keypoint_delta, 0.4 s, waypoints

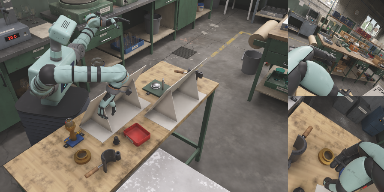R -163 779 848, 15 99 0, -85 13 -50, 22, tips 13 25 103, 18 57 104, 3 61 105. L -134 609 1507, 79 20 -58, -60 6 -80, 81, tips 13 10 103, 18 -89 104, 3 -89 105. Base. Camera 1000, 0 62 79, 100 0 0

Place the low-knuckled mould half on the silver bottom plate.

R476539414521496477491503512t500493501i500504500m500501501 L500500499500500501500500501 B500500500
